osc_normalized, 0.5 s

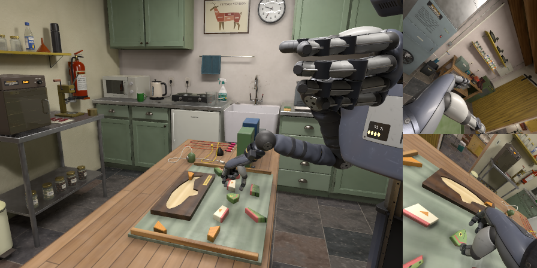R 207 -464 896, 0 -1 -100, 52 -85 1, 30, tips 15 16 124, 15 79 125, 6 43 74, -10 40 65, -21 39 59. L 572 79 1371, 77 -63 -1, -63 -77 12, 96, tips 15 12 123, 21 -106 124, 4 -106 125, -13 -107 122, -28 -104 102. Base. Camera 826 288 1358, -51 -82 -26, -85 53 1

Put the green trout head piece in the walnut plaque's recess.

[0.018, -0.010, -0.011, -0.183, 0.372, -0.313, 0.37, 0.000, 0.000, 0.000, 0.000, 0.000, 0.000, 0.000, 0.000, 0.000, 0.000, 0.000, 0.000, 0.000, 0.000, 0.000, 0.000, 0.000, 0.000, 0.000, 0.000, 0.000, -1.00, 0.000, 0.000, 0.000, 0.000, 0.000, 0.000, 0.000, 0.000, 0.000, 0.000, 0.000, 0.000, 0.000, 0.000, 0.000, 0.000, 0.000, 0.000]
